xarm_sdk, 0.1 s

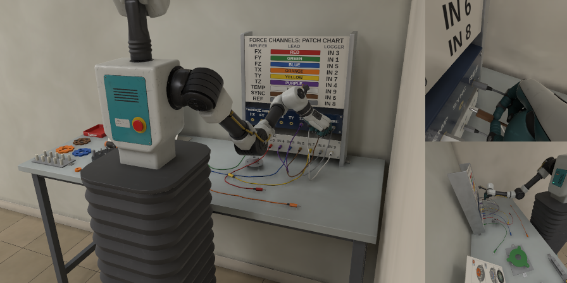R 611 -418 157, 40 5 -91, -5 -100 -8, 0, tips 17 37 107, 19 52 108, 6 45 63, -10 43 56, -22 42 51. Base. Camera -927 -660 736, 84 40 -36, 42 -91 -5
arm.set_servo_cartesian([610.6, -418.0, 157.0, -175.2, -23.4, -4.7])
arm.set_gripper_position(0)
arm.move_thumb(17.3, 36.5, 106.6)
arm.move_index(19.1, 51.9, 107.8)
arm.move_middle(6.4, 44.7, 63.0)
arm.move_ring(-10.1, 42.7, 56.2)
arm.move_little(-22.0, 41.8, 51.0)
base.move(0.0, 0.0, 0.0)

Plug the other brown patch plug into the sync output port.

arm.set_servo_cartesian([612.7, -418.8, 151.0, -175.0, -23.7, -4.7])
arm.move_thumb(18.3, 42.5, 103.6)
arm.move_index(20.1, 45.9, 104.8)
arm.move_middle(6.4, 44.7, 62.9)
arm.move_ring(-10.2, 42.9, 56.0)
arm.move_little(-21.7, 41.7, 50.8)
base.move(0.0, 0.1, 0.0)
